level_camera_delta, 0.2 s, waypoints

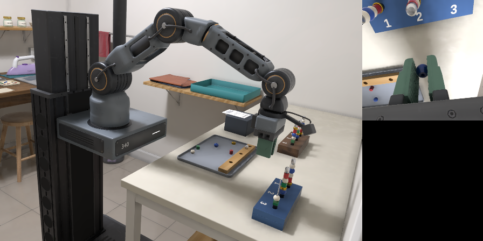R 257 325 764, -1 100 1, -55 0 -84, 16. Base. Camera 477, 3 32 95, 100 -8 0

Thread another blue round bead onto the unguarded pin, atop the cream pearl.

R512494447499500500494 B500500500
